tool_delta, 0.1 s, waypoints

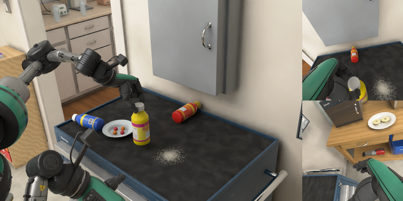R -70 532 565, 47 57 67, 55 41 -73, 96, tips 15 -12 123, 21 106 124, 4 106 125, -13 107 122, -28 104 102. L -73 499 936, 33 93 -17, -48 0 -88, 16, tips 15 -25 124, 15 -67 125, 7 -45 62, -10 -43 56, -22 -42 51. Camera 663, -3 46 89, 100 7 0

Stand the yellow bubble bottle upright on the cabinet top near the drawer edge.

R500500500500500500500 L495524516497500504485t502480494i503521493m500500500r501500500l501501501
